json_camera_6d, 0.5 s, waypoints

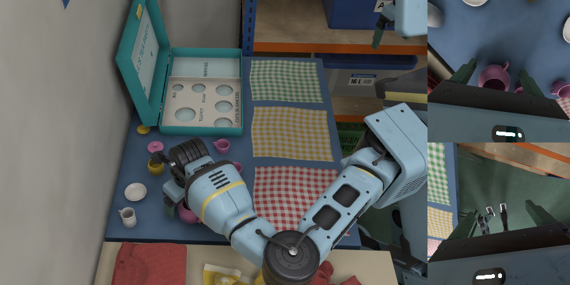R 547 -317 1327, 0 66 75, 90 -32 28, 110. L -74 150 1099, -10 57 82, 70 -54 46, 92. Base. Camera 948, 0 -66 -75
{"right": {"position": [0.547, -0.317, 1.327], "rotation": [-0.428, -0.677, 0.599, 0.904, -0.320, 0.284], "gripper": 0.110}, "left": {"position": [-0.074, 0.150, 1.099], "rotation": [-0.706, -0.618, 0.345, 0.701, -0.542, 0.464], "gripper": 0.092}, "base": [0.000, 0.000, 0.000]}

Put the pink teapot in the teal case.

{"right": {"position": [0.547, -0.317, 1.326], "rotation": [-0.428, -0.677, 0.599, 0.904, -0.320, 0.284], "gripper": 0.110}, "left": {"position": [-0.058, 0.166, 1.087], "rotation": [-0.864, -0.455, 0.215, 0.490, -0.666, 0.562], "gripper": 0.085}, "base": [0.000, 0.000, 0.000]}
